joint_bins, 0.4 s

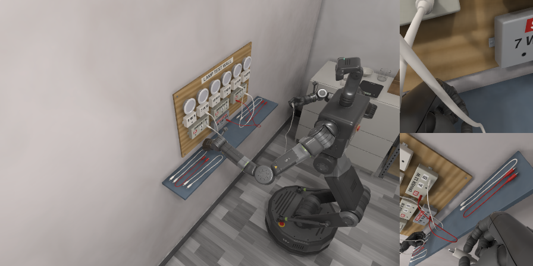R joints -29 43 19 129 103 -43 46, 323 -201 1010, 6 100 -6, 95 -7 -32, 1, tips 18 33 107, 18 55 109, 6 43 72, -10 41 64, -22 40 58. L joints 38 48 -25 77 67 -58 18, 580 359 910, 4 -42 -91, -99 -11 0, 0, tips 17 -37 106, 19 -57 108, 6 -43 74, -10 -40 66, -22 -39 59. Torso joints 330. Base. Camera -166 1303 2149, 49 -55 -68, -77 -63 -5

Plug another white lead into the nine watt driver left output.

128 128 128 128 128 128 128 0 128 128 128 128 128 128 128 128 128 128 128 128 128 128 128 128 128 128 128 128 128 128 0 128 128 128 128 128 128 128 128 128 128 128 128 128 128 128 128 128 128 128
